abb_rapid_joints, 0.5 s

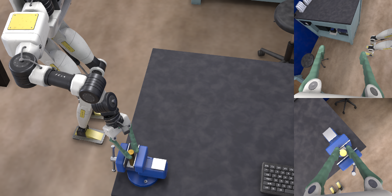R joints 118 81 -95 79 -66 -13 -63, 560 -772 1056, 39 -25 -89, -53 -85 0, 22. L joints 93 116 -34 128 -66 52 -131, 327 448 1318, 38 -56 -73, -92 -20 -33, 124. Torso joints 502. Camera 887 -1603 2518, -17 59 -79, 98 21 -6
T_ROB_R: MoveAbsJ [117.7,81.0,-94.8,78.9,-65.7,-12.6,-62.9], vmax, fine, tool0;
T_ROB_R: g_MoveTo 22.3;
T_ROB_L: MoveAbsJ [92.9,116.3,-34.0,128.1,-66.0,52.3,-130.9], vmax, fine, tool0;
T_ROB_L: g_MoveTo 124.0;
Set_torso [501.9];

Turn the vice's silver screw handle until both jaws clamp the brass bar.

T_ROB_R: MoveAbsJ [117.6,80.9,-94.8,78.8,-65.5,-12.6,-63.0], vmax, fine, tool0;
T_ROB_R: g_MoveTo 51.5;
T_ROB_L: MoveAbsJ [92.9,116.3,-34.1,128.1,-65.9,52.3,-131.0], vmax, fine, tool0;
